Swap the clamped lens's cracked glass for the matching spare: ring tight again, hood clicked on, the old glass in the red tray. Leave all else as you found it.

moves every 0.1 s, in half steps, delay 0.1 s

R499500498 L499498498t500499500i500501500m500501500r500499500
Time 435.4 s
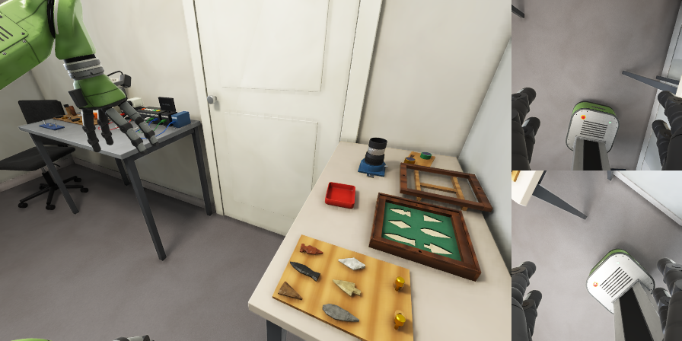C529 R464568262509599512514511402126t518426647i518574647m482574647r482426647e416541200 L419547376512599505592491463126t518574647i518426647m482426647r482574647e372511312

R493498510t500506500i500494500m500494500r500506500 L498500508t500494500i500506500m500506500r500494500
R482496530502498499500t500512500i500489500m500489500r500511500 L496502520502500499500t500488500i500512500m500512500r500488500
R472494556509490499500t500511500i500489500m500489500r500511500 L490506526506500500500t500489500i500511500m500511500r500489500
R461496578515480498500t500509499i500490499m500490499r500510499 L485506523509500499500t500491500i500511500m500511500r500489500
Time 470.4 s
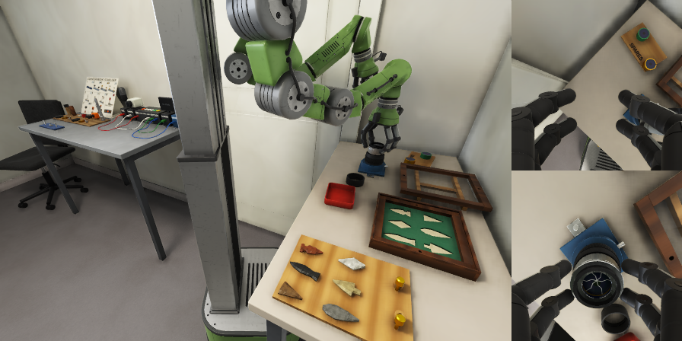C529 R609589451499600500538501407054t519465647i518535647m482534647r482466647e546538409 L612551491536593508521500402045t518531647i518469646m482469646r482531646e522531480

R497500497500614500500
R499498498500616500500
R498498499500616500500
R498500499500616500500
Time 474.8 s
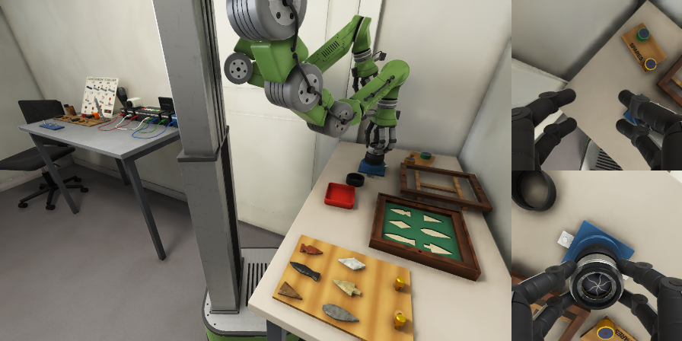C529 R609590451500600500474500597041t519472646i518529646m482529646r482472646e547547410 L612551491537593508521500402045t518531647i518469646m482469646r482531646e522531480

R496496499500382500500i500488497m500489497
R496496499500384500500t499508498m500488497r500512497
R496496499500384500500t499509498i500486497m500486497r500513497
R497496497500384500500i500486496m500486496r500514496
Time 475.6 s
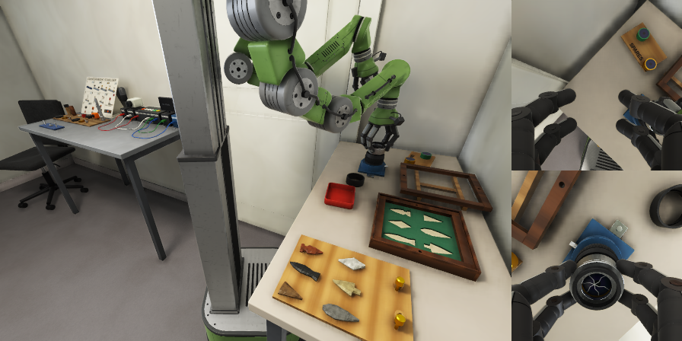C529 R609589451501600500406500466041t519472646i518528646m482528646r482472646e546543409 L612551491537593508521500402045t518531647i518469646m482469646r482531646e522531480

R498500499500382500500
R498498499500382500500i500489497m500488497
R499498498500384500500e501492498
R497498497500384500500
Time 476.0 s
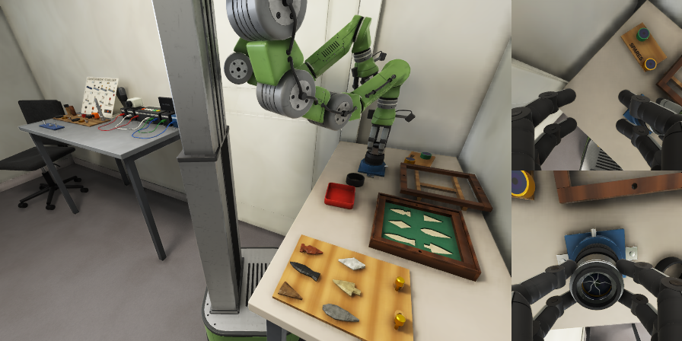C529 R609589451500600500453500412041t519472646i518528646m482528646r482472646e546541409 L612551491536593508521500402045t518531647i518469646m482469646r482531646e522531480

R499496498500384500500
R498496499502382501500
R499496498502384501500
R497496497500384500500
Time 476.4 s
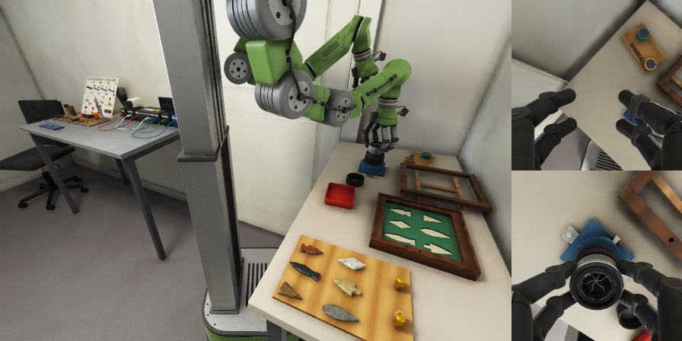C529 R609589451499600501543501410041t519472646i518529646m482528646r482472646e546538409 L612551491537593508521500402045t518531647i518469646m482469646r482531646e522531480

R497494497500384500500
R498494499500390500500
R498496499500428500500
hold
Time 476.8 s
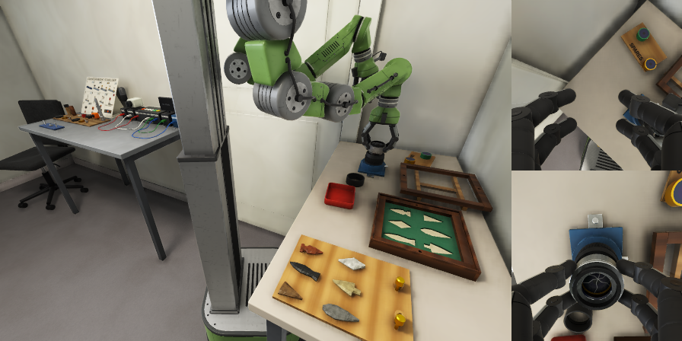C529 R609588451499600500590501456041t519472646i518529646m482528646r482472646e546535409 L612551491537593508521500402045t518531647i518469646m482469646r482531646e522531480

hold
hold
R499488498t499516495i500477493m500477493r500523493
R497476497t499525490i500464485m500464485r500536485
R498462493t499528489i500461482m500461482r500539482e501472498 Le502502501
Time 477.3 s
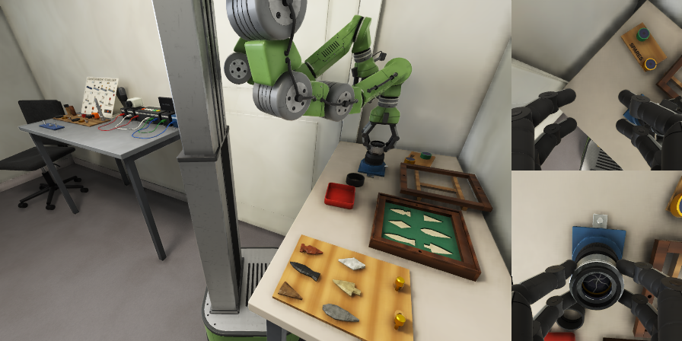C529 R609588451499600500592501461040t519472646i518528646m482528646r482472646e546535409 L612551491536593508521500402045t518531647i518469646m482469646r482531646e522531480

R500458485t500526490i500462483m500462483r500537483
R507466464501504498500t500525491i500464484m500464484r500535485
R509484438500510494500t499523491i500465485m500465485r500534486
R515492410502520488500t499522492i500466486m500467486r500533487
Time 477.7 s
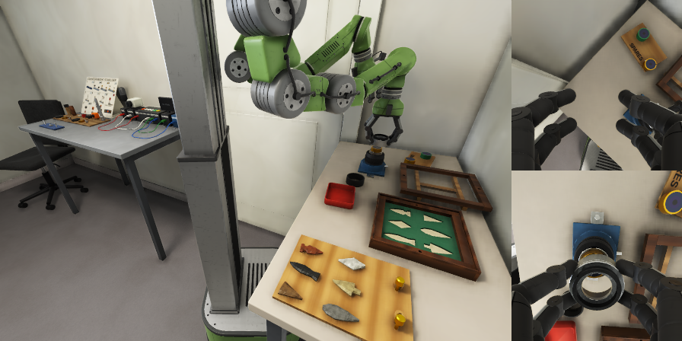C529 R610581446500600500591500459038t520473646i518528646m482527646r482473646e544530405 L612551491537593508521500402045t518531647i518469646m482469646r482531646e522532480

R516496394501530484500t499521492i500468487m500468487r500532487 L498500493
R518500386501534482500 L498514480501502498500
R519500384503534482500t499521493m500469488r500531488e463516449 L497532463499506496500e494538494
R519500384503534482500 L497554443499516489500
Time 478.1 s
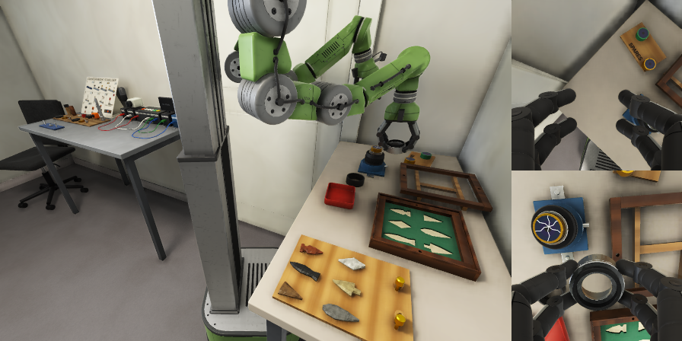C529 R615580425512599501580491441039t519473646i518528646m482527646r482473646e537535394 L612553489537593507520500402045t518531647i518469646m482469646r482531646e521535479

R518500386505534483500 L496568425499524483500
R520498387506534481500 L494574419500528481500
R518500386506534481500 L494574419500528481500
R517500390507530483500 L494564423500524481500
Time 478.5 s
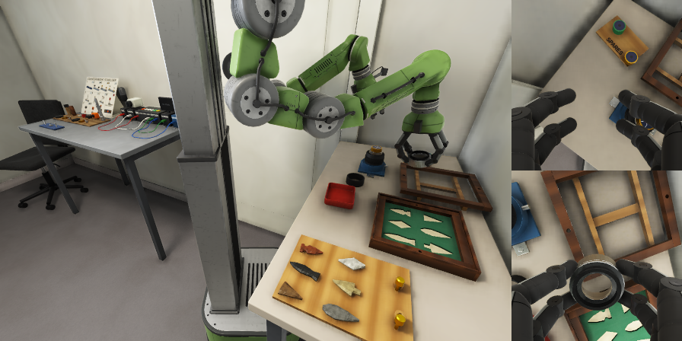C529 R619580404523597501565485425039t519473646i518528646m482528646r482473646e532538387 L612565476546589502506498400045t518531647i518469646m482469646r482531646e514544478

R517500398507526485500t499520493i500469488r500530488 L495554427500522481500
R514500421504516489500 L496544430499520483500
R510498449502508494500 L496538430500518485500
R504498474t499521493e504498495 L497528441499512489500e491526503
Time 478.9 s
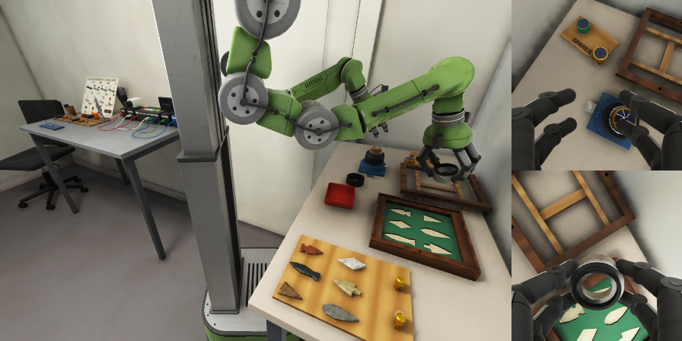C529 R624580383534594501548484414039t519473646i518528646m482527646r482473646e528542380 L612578458557582493489499401045t518531647i518469646m482469646r482531646e504552479

Re502500499 L498518453500508494500e499518502
R498498499498500499500 L497508474499504496500
hold
hold
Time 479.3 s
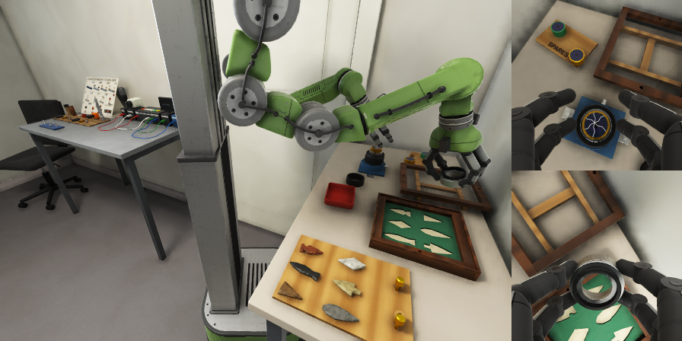C529 R624580380534594501548484414039t519473646i518528646m482528646r482473646e529542380 L612581450560579490484500401045t518531647i518469646m482469646r482531646e504554479

hold
hold
hold
R499500502
hold
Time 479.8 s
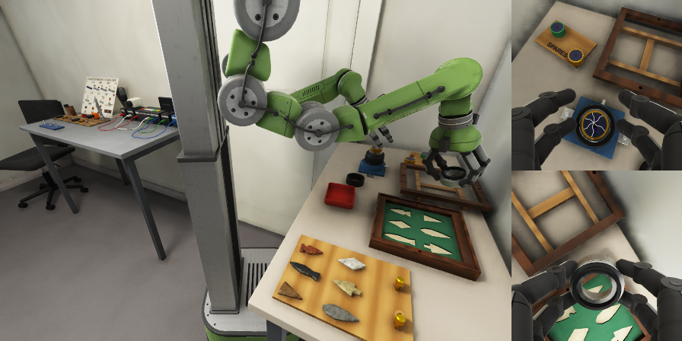C529 R624580380534594500548483414039t519473646i518528646m482528646r482473646e529542380 L612581450560579490484500401045t518531647i518469646m482469646r482531646e504554479

hold
R498498501
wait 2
Re500492500 L500508500e498490499
L499518502e498492501
L499522502e496498501
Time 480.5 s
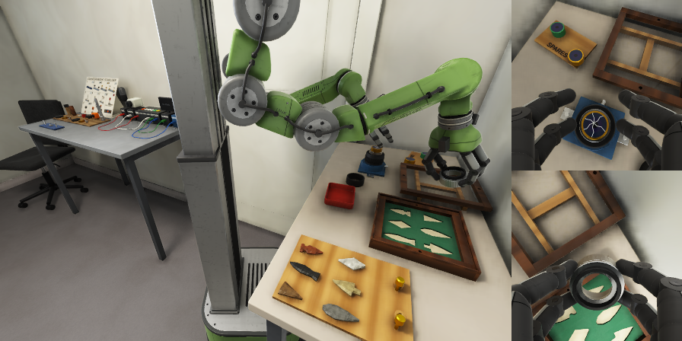C529 R624580381534594500548483414039t519473646i518528646m482528646r482473646e529542380 L612582450560579490484500401045t518531647i518469646m482469646r482531646e503554480

L498520501e498506501
L498516499e500504500
L498514501e500504500
L498508501
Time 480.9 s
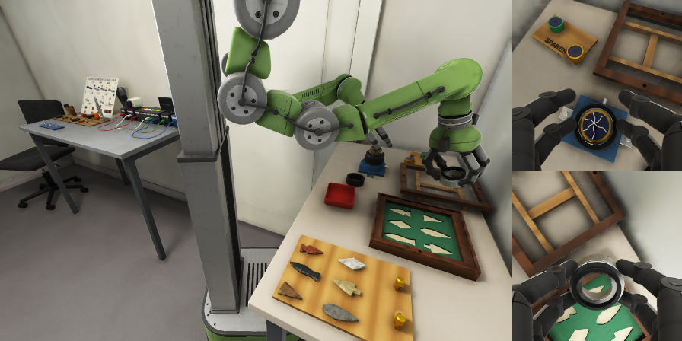C529 R624580381534594500548483414039t519473646i518528646m482528646r482473646e529542380 L612587450560579490484500401045t518531647i518469646m482469646r482531646e502554480

hold
hold
hold
L500498500
Lt500495500i500505500m500505500r500495500
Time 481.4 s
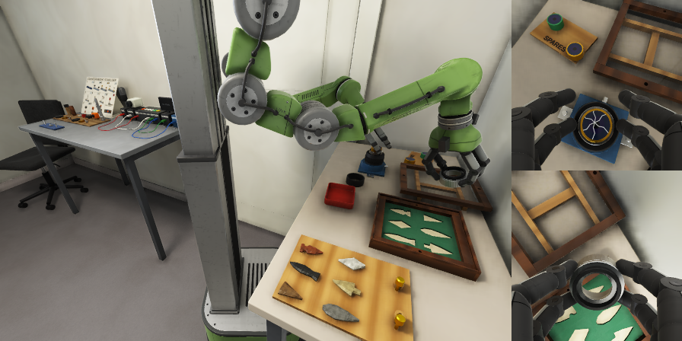C529 R624580381534594500548483414039t519473646i518528646m482528646r482473646e529542380 L612587451560579490484500401045t518531647i518469646m482469646r482531646e502554480

hold
Lt500495500i500505500m500505500r500495500
Lt500496500i500504500m500504500r500495500
Lt500491498i500512497m500512497r500488497
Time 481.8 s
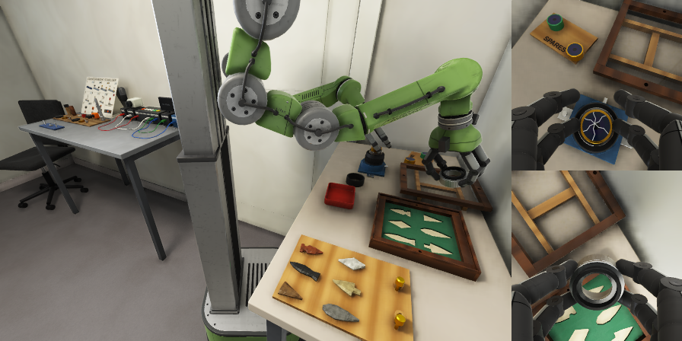C529 R624580381534594500548483414039t519473646i518528646m482528646r482473646e529542380 L612587451560579490484500401034t518524647i518475646m482474647r482526647e502554480

Lt500481493i500527489m500528489r500472489
L500494500t500476489i500534483m500537482r500463482
Rt499520493i501469488m501470488r501530488 L500488500t500508503i500490504m500501501r500499501
L500478500t500515506
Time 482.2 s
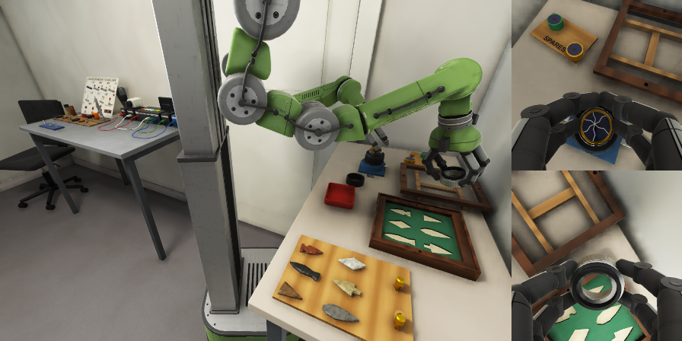C529 R624580381534594500548483414039t519473646i518528646m482528646r482473646e529542380 L612587450560579490484500401000t518510642i518496639m482477646r482524646e503554480

L496472501
Rt499521493i501469488m501469488r501531488 L496476501
Ri501468488m501469488r501531488 L498486499r500497499
Ri501468488m501469488r501531488 Lm500503499r500496499
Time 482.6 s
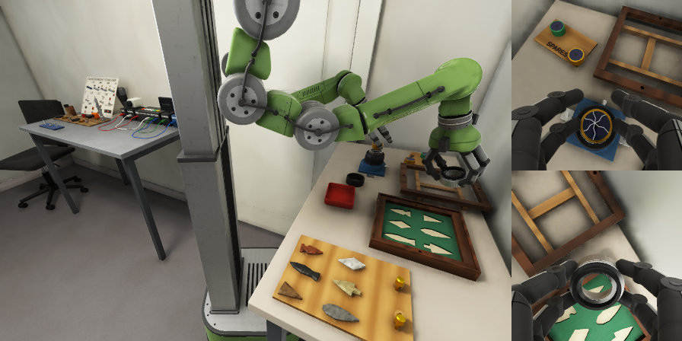C529 R624580381534594500548483414039t519473646i518528646m482528646r482473646e529542380 L612582451561579490484500401029t518523647i518478647m482475647r482525648e503553480

Ri501469488m501469488r501531488 Lm500504499
Ri501469488m501469488r501530488 Lr500496499
Rt499520493i501469488m501469488r501530488 L490498493m500504499r500495499
Ri501469488m501470488r501530488 L475496478500502500500m500505499
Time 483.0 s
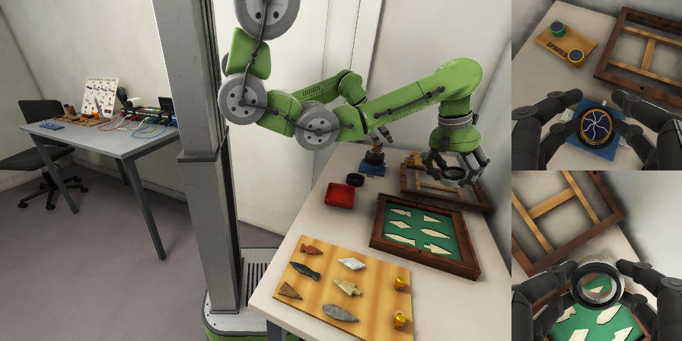C529 R624580381534594500548483414039t519473646i518528646m482528646r482473646e529542380 L612582450560579490484500401030t518523647i518477647m482475647r482525647e503553479

Ri501469488m501470488r501530488 L455496457501510502500m500505498r500495498
Rt499521493i501469488m501469488r501531488 L436498434501522502500r500494498
Ri501468488m501469488r501531488 L425506423501532504500m500506498
Ri501468488m501469488r501531488 L421512417499536504500
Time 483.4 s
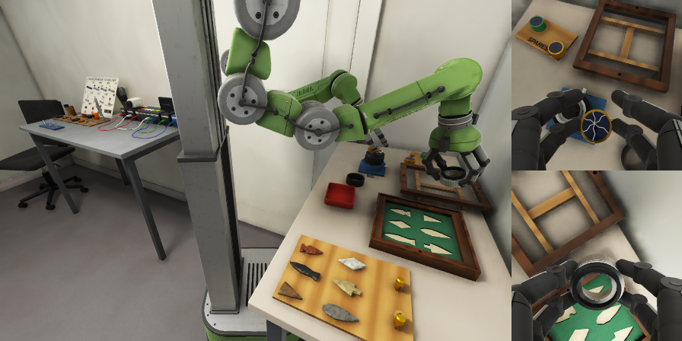C529 R624580381534594500548483414039t519473646i518528646m482528646r482473646e529542380 L603582440558580485474501403030t518523647i518477647m482475647r482524647e500553481

Ri501469488m501469488r501531488 L421518417499538502500r500494498
Ri501469488m501469488r501530488 L421520417499540502500
Rt499520493i501469488m501469488r501530488 L421522417498540501500m500507499r500493498
Ri501469488m501469488r501530488 L419522417498540499500
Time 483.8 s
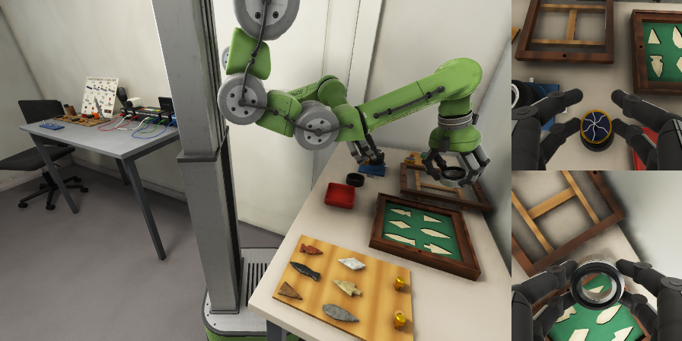C529 R624580381534594500548483414039t519473646i518528646m482528646r482473646e529542380 L587586422551581470449501414030t518523647i518477647m482475647r482524647e496552486

Ri501469488m501469488r501530488 L420522419496536499500
Rt499521493i501469488m501469488r501531488 L423522424496534499500m500508498
Ri501468488m501469488r501531488 L436522436496526499500
Ri501468488m501469488r501531488 L452518452498516499500r500492498
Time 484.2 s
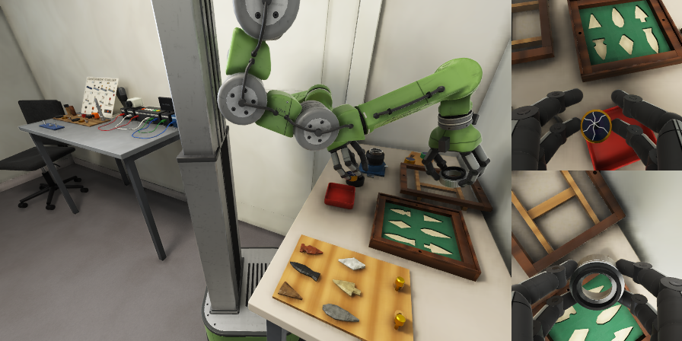C529 R624580381534594500548483414039t519473646i518528646m482528646r482473646e529542380 L570591404543580457429500430030t518523647i518477647m482476647r482524647e496554491

Ri501469488m501469488r501531488 L471510472m500508498
Ri501469488m501469488r501530488 L487502488m500509497
Rt499520493i501469488m501469488r501530488
Ri501469488m501470488r501530488 Lr500491498
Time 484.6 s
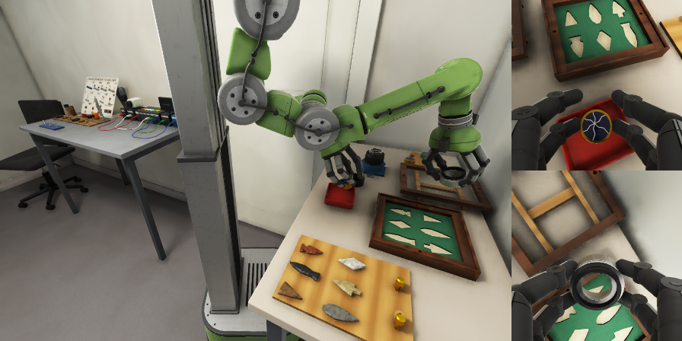C529 R624580381534594500548483414039t519473646i518528646m482528646r482473646e529542380 L566593400542579456427500432030t518523647i518477647m482476647r482524647e498554492

Ri501469488m501469488r501530488
Rt499521493i501469488m501469488r501531488 Lm500509498
Ri501468488m501469488r501531488 Lr500490498
Ri502468488m502469488r502531488
Ri502469488m502469488r502531488
Ri502469488m502469488r502530488 Lm500510497r500490497
Ri502469488m502469488r502530488
Rt499520493i502469488m502469488r502530488 Lr500489497
Ri502469488m502470488r502530488 L498500501
Ri502469488m502469488r502530488 L498514501m500511497
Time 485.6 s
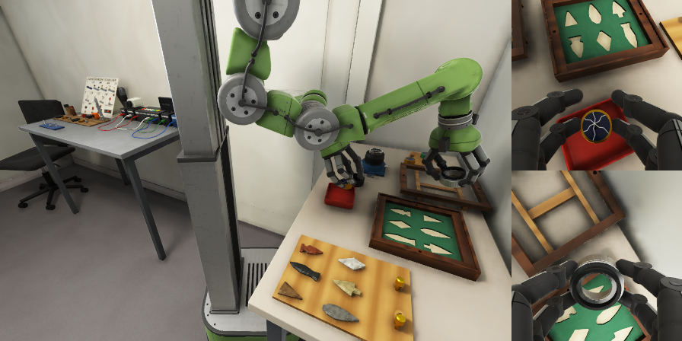C529 R624580381534594500548483414039t519473646i518528646m482528646r482473646e529542380 L566593400541579456427500432030t518523647i518477647m482476647r482524647e498554491

Rt499521493i502469488m502469488r502531488 L498530499
Ri502468487m502469488r502531488 L498540499
Ri502468487m502469488r502531488 L496542501
Ri502469488m502469488r502531488 L498534501
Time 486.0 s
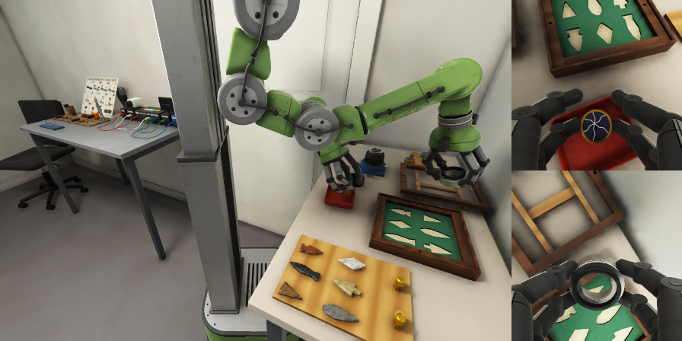C529 R624580381534594500548483414039t519473646i518528646m482528646r482473646e529542380 L566600400541580456427500432030t518523647i518477647m482476647r482524647e497555492

Ri502469488m502469488r502530488 L498522499m500512497r500488497
Ri502469488m502469488r502530488 L498516501r500488496
Ri502469488m502469488r502530488 L498512501
Rt499520493i502469488m502469488r502530488 L498508501
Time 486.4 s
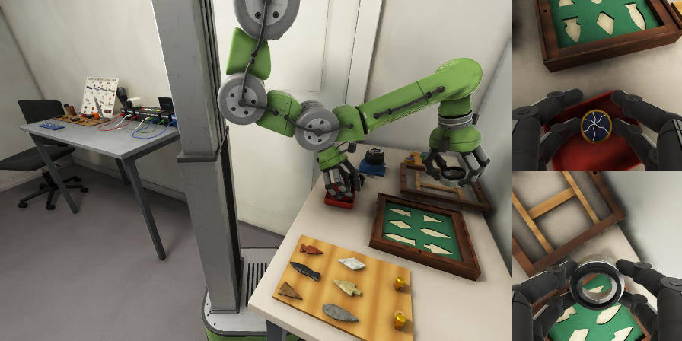C529 R624580381534594500548483414039t519473646i518528646m482528646r482473646e529542380 L566604400541579456427500432030t518523647i518477647m482476647r482524647e497556492

Ri502469488m502469488r502530488
Ri502469488m502469488r502530488 Lr500488496
Rt499521493i502469488m502469488r502531488 Lm500513496
Ri502468487m502469488r502531488 Lt500503500i500497500m500510497r500490497
Ri502468487m502469488r502531488 Lt500507500i500493500m500505497r500496497
Ri502469488m502469488r502531488 L500498500m500504498r500497498
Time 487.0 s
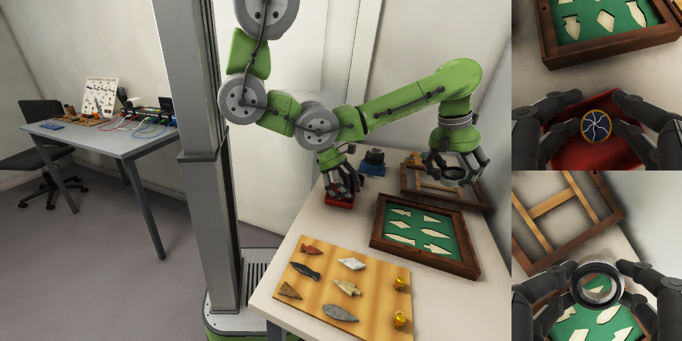C529 R624580381534594500548483414039t519473646i518528646m482528646r482473646e529542380 L566605401541579456427500432033t518525647i518476647m482476647r482524647e497556492

Ri502469488m502469488r502530488 Lm500503498r500498498
Ri502469488m502469488r502530488 Lm500502499r500498499
Ri502469488m502469488r502530488 Lm500501499r500499499
Rt499520493i502469488m502469488r502530488 Lm500500499r500500499
Ri502469488m502469488r502530488 Lm500499500
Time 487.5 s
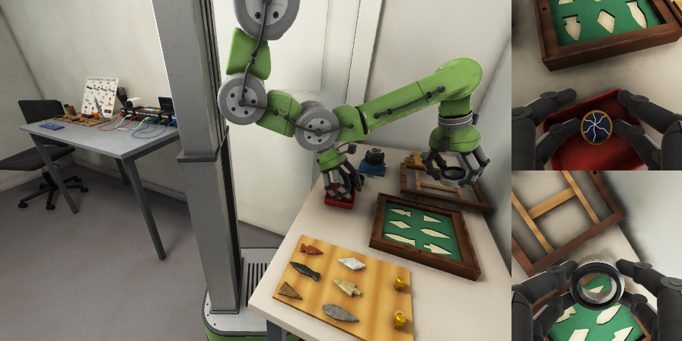C529 R624580381534594500548483414039t519473646i518528646m482528646r482473646e529542380 L566605400541579456427500432044t518530647i518470647m482475645r482525645e497556492

Ri502469488m502469488r502530488 Lm500498500r500501500
Rt499521493i502469488m502469488r502531488 Lm500498501r500502501
Ri502468487m502469488r502531488 Lm500496501r500503502
Ri502468487m502469488r502531488 Lr500503501
Ri502469488m502469488r502531488
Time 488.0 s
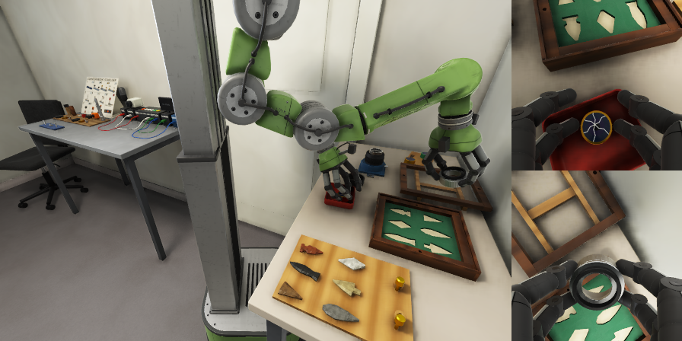C529 R624580381534594500548483414039t519473646i518528646m482528646r482473646e529542380 L566605400541579456427500432044t518530647i518470647m482471646r482529646e497556492

Ri502469488m502469488r502530488
Ri502469488m502469488r502530488
Ri502469488m502469488r502530488
Rt499520493i502469488m502469488r502530488
Ri502469488m502469488r502530488 L498496501
Ri502469488m502469488r502530488 L498484501
Rt499521493i502469488m502469488r502531488 L498466499
Ri502468487m502469488r502531488 L498438499500498500500
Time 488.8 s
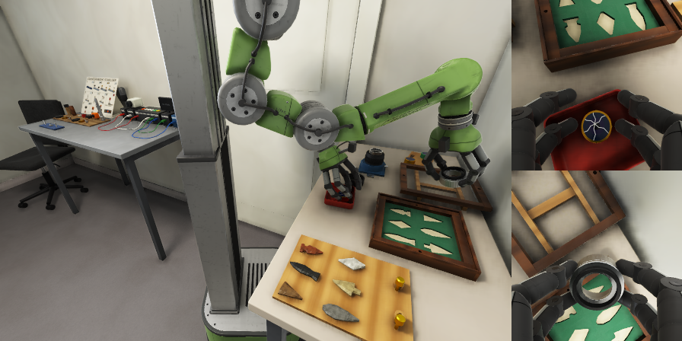C529 R624580381534594500548483414039t519473646i518528646m482528646r482473646e529542380 L566603401541579456427500432044t518530647i518470647m482470646r482530646e497556492

Ri502468487m502469488r502531488 L498414499500496500500
Ri502469488m502469488r502531488 L502406501500492500500
Ri502469488m502469488r502530488 L507414504502490501500
Ri502469488m502469488r502530488 L523436515501488502500
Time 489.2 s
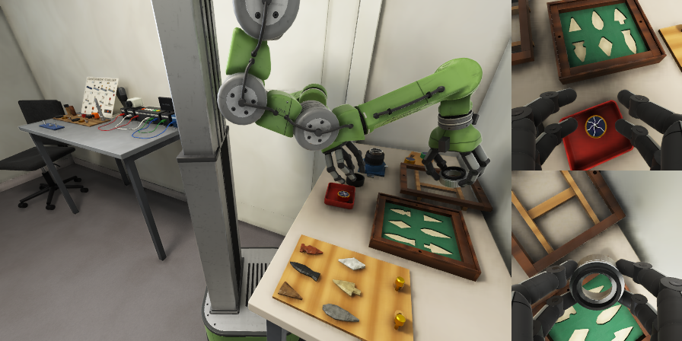C529 R624580381534594500548483414039t519473646i518528646m482528646r482473646e529542380 L567586401543579457430500429044t518530647i518470647m482470646r482530646e498554491

Ri502469488m502469488r502530488 L542460527501486502500
Rt499520493i502469488m502469488r502530488 L567482541502482501500
Ri502469488m502469488r502530488 L584494553502480501500
Ri502469488m502469488r502530488 L593498560502478501500
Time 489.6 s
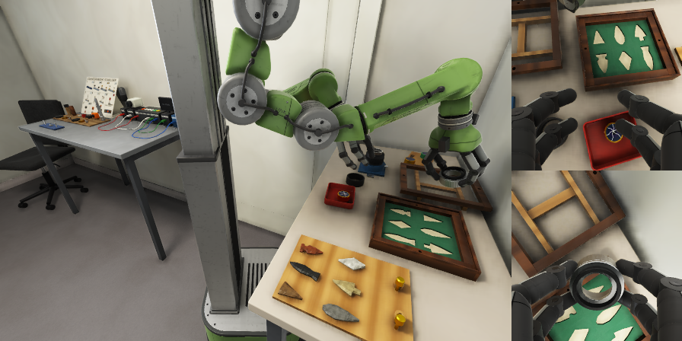C529 R624580381534594500548483414039t519473646i518528646m482528646r482473646e529542380 L577579407546580463438499422044t518530647i518470647m482470646r482530646e500552487

Rt499521493i502469487m502469488r502531488 L596498563502476501500
Ri502468487m502469488r502531488 L596498563502476501500
Ri502468488m502469488r502531488 L596500563502476501500
Ri502469488m502469488r502531488 L596500561502476499500
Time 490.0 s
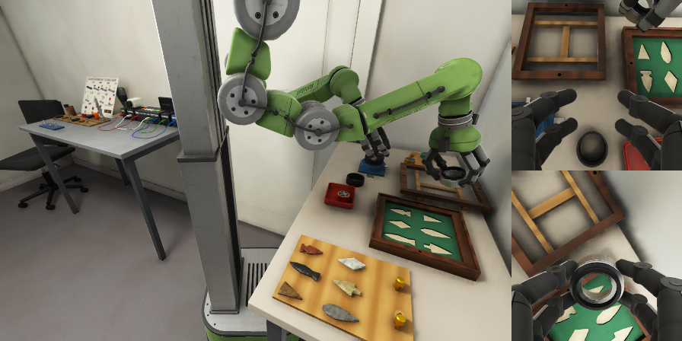C529 R624580381534594500548483414039t519473646i518528646m482528646r482473646e529542380 L597579420550581471451499413044t518530647i518470647m482470646r482530646e504552480

Ri502469488m502469488r502530488 L598500562501476498500
Ri502469488m502469488r502530488 L596500563501476498500
Ri502469488m502469488r502530488 L596498563501476496500
Ri502469488m502469488r502530488 L596498563501474496500
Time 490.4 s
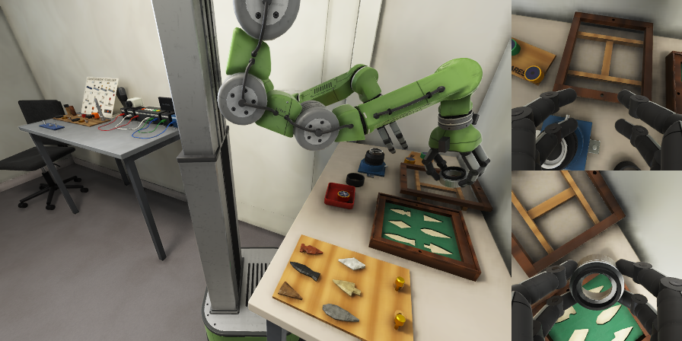C529 R624580381534594500548483414039t519473646i518528646m482528646r482473646e529542380 L620579435555581481468499405044t518530647i518470647m482470646r482530646e517552474

Ri502469488m502469488r502530488 L594498562501474496500
Ri502469488m502469488r502530488 L593498560501476496500
Ri502469488m502469488r502530488 L589500557501478496500
Ri502469488m502469488r502530488 L575514548499482496500
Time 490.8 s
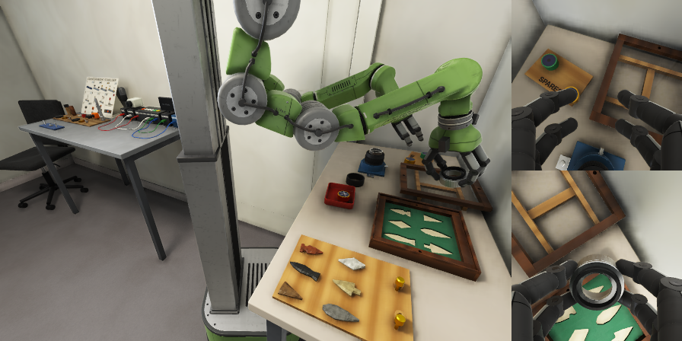C529 R624580381534594500548483414039t519473646i518528646m482528646r482473646e529542380 L639579448559581491484500401044t518530647i518470647m482470646r482530646e531550472

Ri502469488m502469488r502530488 L557530538499484496500
Ri502469488m502469488r502530488 L542552527501488496500
Ri502469488m502469488r502530488 L530568520501490498500
Ri502469488m502469488r502530488 L519564514
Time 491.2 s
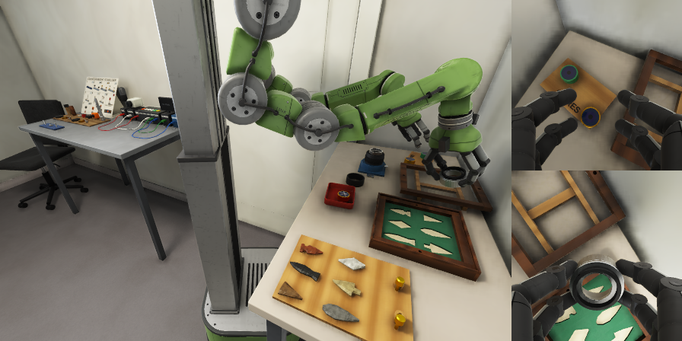C529 R624580381534594500548483414039t519473646i518528646m482528646r482473646e528542380 L649589455560580496493500400044t518530647i518470647m482470646r482530646e537551473

Ri502469488m502469488r502530488 L512548508
Ri502469488m502469488r502530488 L506526502
Ri502469488m502469488r502530488 L500510500501500498500
Ri502469488m502469488r502530488
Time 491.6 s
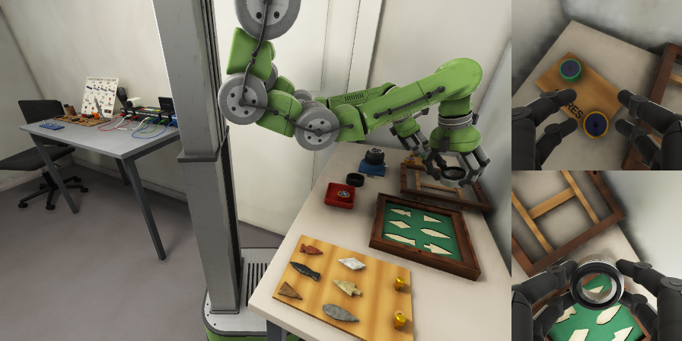C529 R624580381534594500548483414039t519473646i518528646m482528646r482473646e528542380 L652595457560580497494500400044t518530647i518470647m482470646r482530646e538552473

Ri502469488m502469488r502530488
Ri502469488m502469488r502530488
Ri502469488m502469488r502530488
Ri502469488m502469488r502530488 L498508499
Ri502469488m502469488r502530488 L500524500
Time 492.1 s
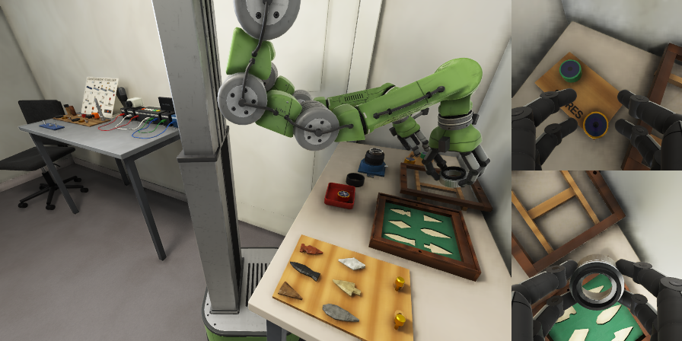C529 R624580381534594500548483414039t519473646i518528646m482528646r482473646e528542380 L652596456561579497494500400044t518530647i518470647m482470646r482530646e538552473

Ri502469488m502469488r502530488 L500534500
Ri502469488m502469488r502530488 L499532502
Ri502469488m502469488r502530488 L498524501
Ri502469488m502469488r502530488 L498520501
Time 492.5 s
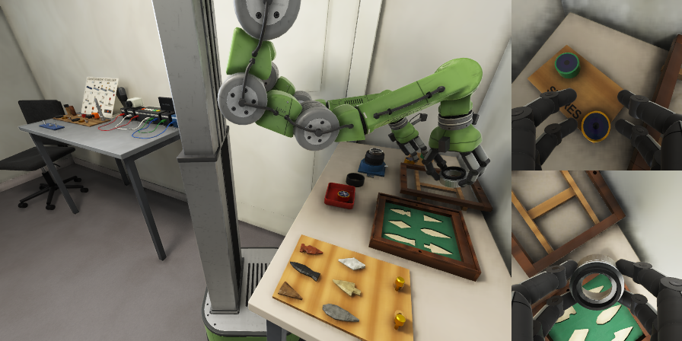C529 R624580381534594500548483414039t519473646i518528646m482528646r482473646e528542380 L652602457561579497494500400044t518530647i518470647m482470646r482530646e538553473

Ri502469488m502469488r502530488 L498512499
Ri502469488m502469488r502530488 L498506499
Ri502469488m502469488r502530488
Ri502469488m502469488r502530488
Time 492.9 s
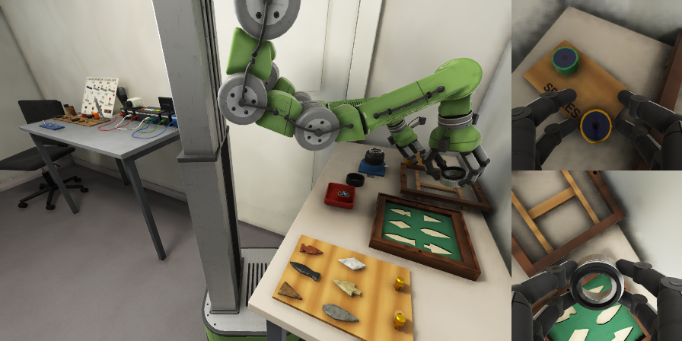C529 R624580381534594500548483414039t519473646i518528646m482528646r482473646e528542380 L652604456561579497494500400044t518530647i518470647m482470646r482530646e538554473

Ri502469488m502469488r502530488
Ri502469488m502469488r502530488 L498498501t500495500i500505500m500504501r500496501
Ri502469488m502469488r502530488
Ri502469488m502469488r502530488 Lt500495500i500505500m500505500r500495500
Ri502469488m502469488r502530488 Lt500496499i500506499m500506499r500494499
Ri502469488m502469488r502530488 Lt500487496i500519494m500519494r500481494
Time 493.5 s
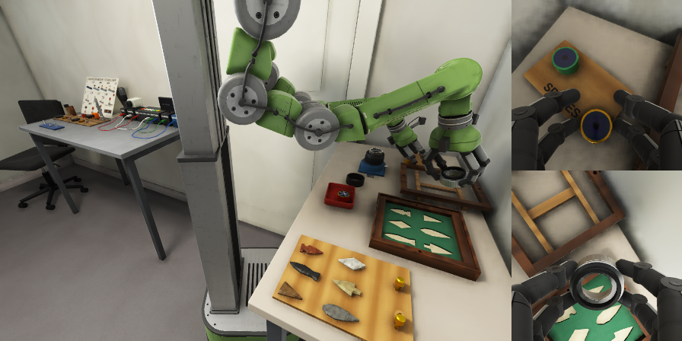C529 R624580381534594500548483414039t519473646i518528646m482528646r482473646e528542380 L652604457561579497494500400034t518525647i518475647m482474647r482526647e538554473

Ri502469488m502469488r502530488 Lt500479492i500529488m500530488r500470488
Ri502469488m502469488r502530488 L499494502t500503501i500496501m500501500r500499500
Ri502469488m502469488r502530488 L498484501i500485505r500499500
Ri502469488m502469488r502530488 L498474501
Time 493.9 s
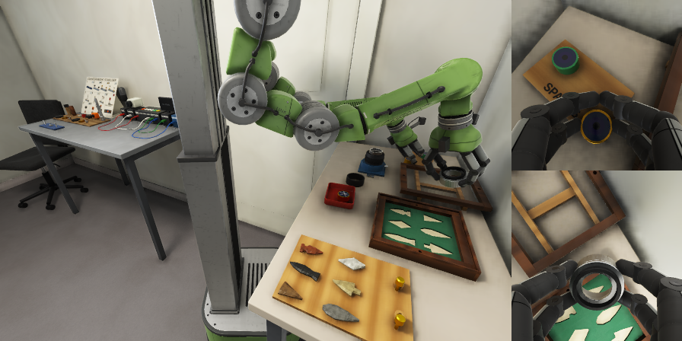C529 R624580381534594500548483414039t519473646i518528646m482528646r482473646e528542380 L652604457561579497494500400001t518511642i518494641m482476646r482524647e538554473

Ri502469488m502469488r502530488 L498466499m500502500
Ri502469488m502469488r502530488 L498466499m500503500r500497500
Ri502469488m502469488r502530488 Lm500504499
Ri502469488m502469488r502530488 Lr500496499
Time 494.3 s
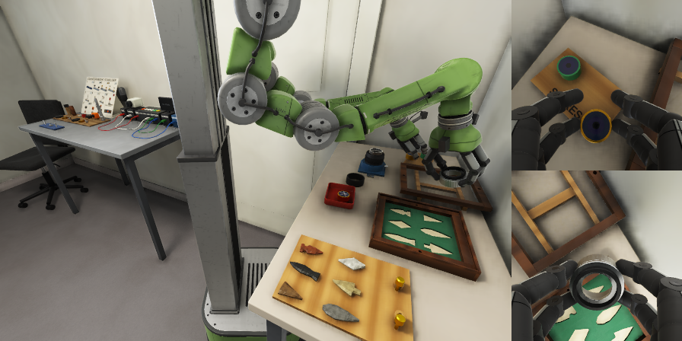C529 R624580381534594500548483414039t519473646i518528646m482528646r482473646e528542380 L652598457561579497494500400029t518523646i518477646m482475647r482525647e537553473

Ri502469488m502469488r502530488 Lm500504499
Ri502469488m502469488r502530488 Lm500504499
Ri502469488m502469488r502530488 Lm500505499r500495499
Ri502469488m502469488r502530488 L496488501
